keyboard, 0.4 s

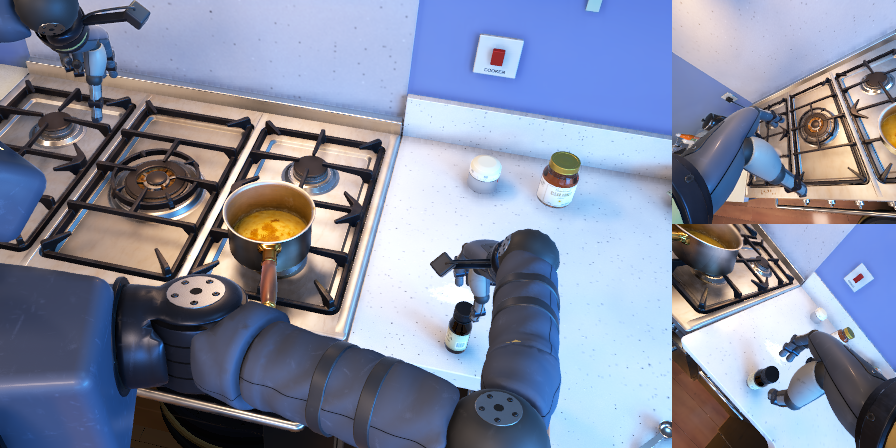R 238 826 707, 0 100 0, -9 0 100, 54, tips 15 12 124, 23 82 125, 6 81 125, -10 40 66, -21 39 60. L -326 611 906, 0 100 0, 9 0 -100, 96, tips 15 12 123, 23 -106 124, 6 -106 125, -10 -40 67, -21 -39 60. Camera 952, 3 69 72, 100 -4 0

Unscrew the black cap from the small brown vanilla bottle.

R> f7 x9 thumb 0 5 0 index 0 -5 0 middle 0 -5 0
